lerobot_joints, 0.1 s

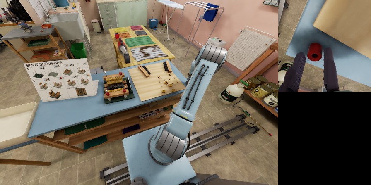R joints 50 51 1 84 -15 53 -18, 448 -455 26, 0 0 -100, 71 71 0, 33. Torso joints 484. Base. Head -19 52. Camera 12 160 665, 59 -20 -78, -32 -95 0
{"j1.pos": 50.3, "j2.pos": 51.3, "j3.pos": 1.2, "j4.pos": 83.6, "j5.pos": -15.0, "j6.pos": 52.6, "j7.pos": -17.6, "grip.pos": 46, "t1.pos": 484.2, "forward.pos": 0.0, "left.pos": 0.0, "turn_left.pos": 0.0, "pan.pos": -18.8, "tilt.pos": 51.6}

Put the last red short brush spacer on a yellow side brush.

{"j1.pos": 50.5, "j2.pos": 51.9, "j3.pos": 1.2, "j4.pos": 83.6, "j5.pos": -14.9, "j6.pos": 51.8, "j7.pos": -17.6, "grip.pos": 46, "t1.pos": 484.3, "forward.pos": 0.0, "left.pos": 0.1, "turn_left.pos": 0.0, "pan.pos": -18.9, "tilt.pos": 51.6}
